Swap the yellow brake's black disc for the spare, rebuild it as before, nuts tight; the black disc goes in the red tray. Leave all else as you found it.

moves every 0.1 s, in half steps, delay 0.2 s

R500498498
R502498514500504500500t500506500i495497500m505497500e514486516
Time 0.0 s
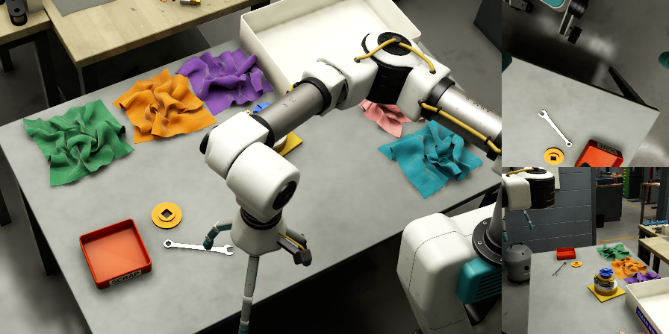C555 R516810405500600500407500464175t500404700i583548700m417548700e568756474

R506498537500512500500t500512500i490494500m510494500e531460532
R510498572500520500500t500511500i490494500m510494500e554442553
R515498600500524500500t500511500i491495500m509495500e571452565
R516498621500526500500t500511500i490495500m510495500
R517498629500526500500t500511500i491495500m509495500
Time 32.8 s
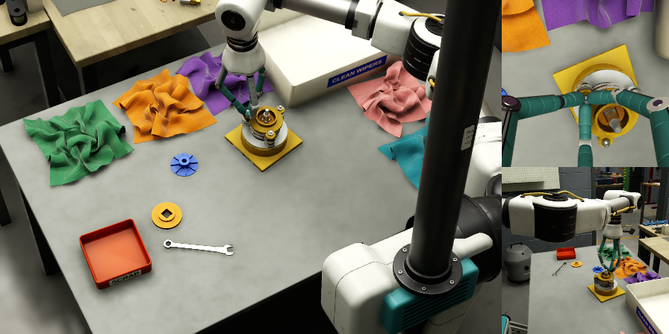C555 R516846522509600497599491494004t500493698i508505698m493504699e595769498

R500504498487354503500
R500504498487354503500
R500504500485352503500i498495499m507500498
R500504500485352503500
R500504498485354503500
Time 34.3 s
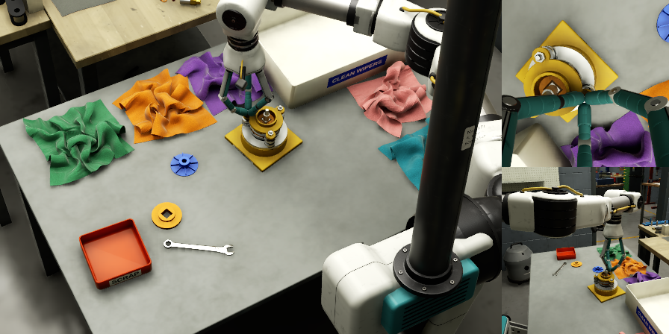C555 R516845522509600497417509554002t500492699i506502698m493503698e595766499

Rt500498500
Rt500498500i502502501m498502501
Rt500498500i502503501m497502501
Rt500498500i502503501
Rt500498501i502502501
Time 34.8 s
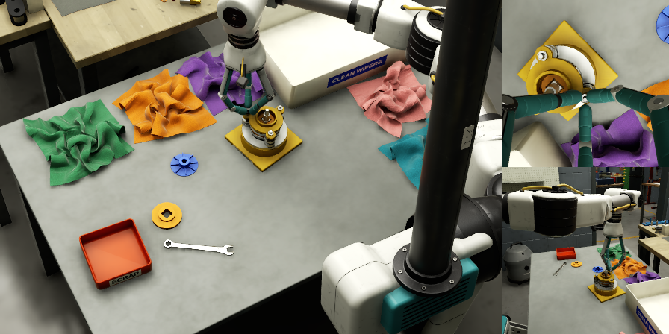C555 R516844522509600497416509554009t500488699i509504698m491506699e595765499

R500498498500508498500
R500498498504546499500
R498498498509590498500
R498498498513622497500
R498498498513636495500m499500501
R498498498513642495500
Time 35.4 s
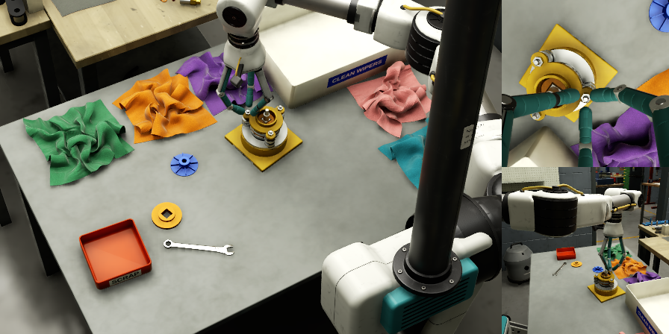C555 R516844522509600497430508571014t500486700i511506699m489507699e595765499

R500496498513644497500i501501500
R500496498515644497500
R500496498515644495500
R500498498513644495500
R499498496513646497500
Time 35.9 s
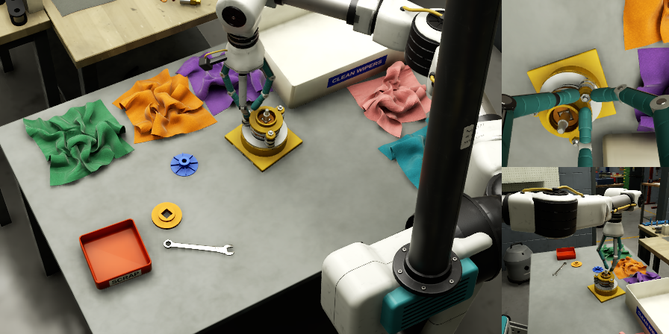C555 R516844522509600497521501598015t500486700i512507699m488507700e595766499

R500498498515646497500
R500498498515644495500
R500498498513644495500
R498498498513644495500
R498498498513644497500
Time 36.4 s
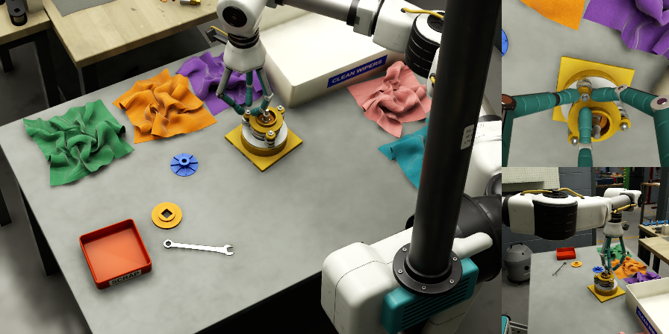C555 R516844522509600497595492531015t500486700i512507699m488507700e595767499

R499498496515644497500
R501498496515644495500
R500498498513646495500
R500496498513646495500
R498498498513644495500
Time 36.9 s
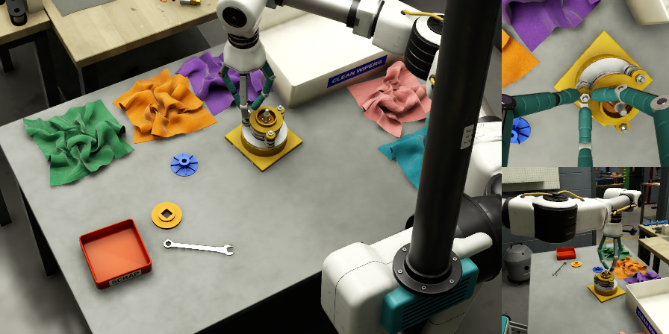C555 R516844522509600497575491434015t500486700i512507699m488507700e595769499

R498498498515644495500
R498498498515644495500
R498498498515644497500
R501496496513644497500
R501496496513644497500
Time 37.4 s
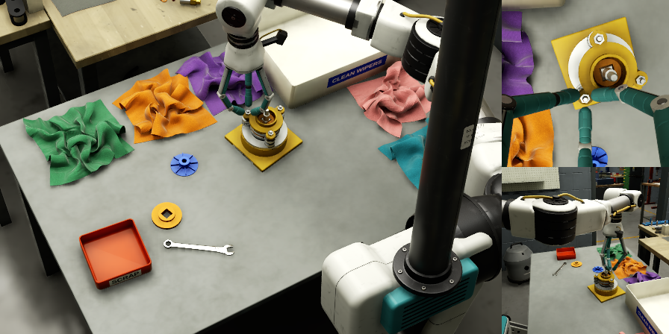C555 R516844522509600497482499402015t500486700i512507699m488507700e595770498

R500498498513646495500
R498498498513646495500
R498498498513638497500
R498498498511598498500
R500498498506554499500
